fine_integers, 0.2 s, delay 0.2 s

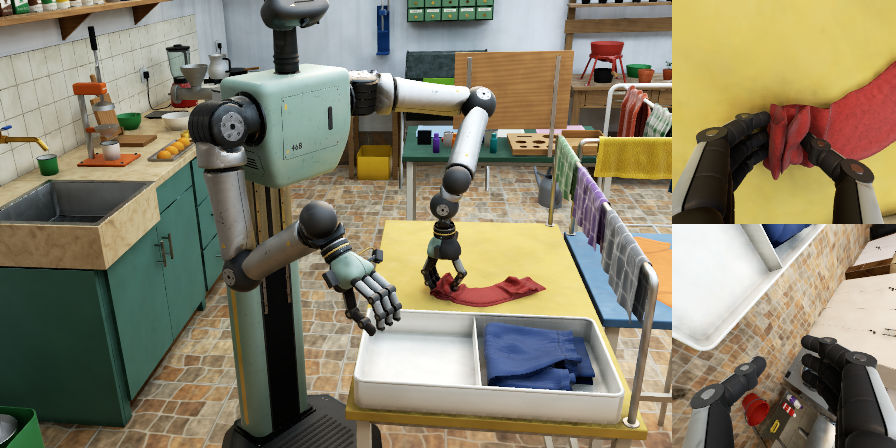R 579 -263 222, 66 0 -75, 75 0 66, 40, tips 0 -30 145, 23 28 147, 0 28 147, -23 28 147. L 363 266 24, 3 1 -100, 98 20 3, 34, tips 0 27 145, 23 -24 147, 0 -25 147, -23 -25 147. Base. Camera 1299 -1078 869, -66 65 -37, 71 70 -4
57905,-26334,22180,17985,17964,6814,4014,0,-2979,14476,2303,2799,14662,0,2804,14652,-2303,2767,14669,36291,26568,2398,19692,24222,403,3426,0,2702,14505,2303,-2391,14686,0,-2495,14677,-2303,-2467,14676,0,0,0

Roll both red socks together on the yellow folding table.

57878,-26324,22198,17989,17962,6826,3975,0,-2991,14468,2303,2781,14664,0,2785,14654,-2303,2732,14649,36829,26694,2681,20215,24828,-1256,2003,0,1944,14504,2303,-1468,14690,0,-1716,14677,-2303,-1695,14677,9,-7,-3
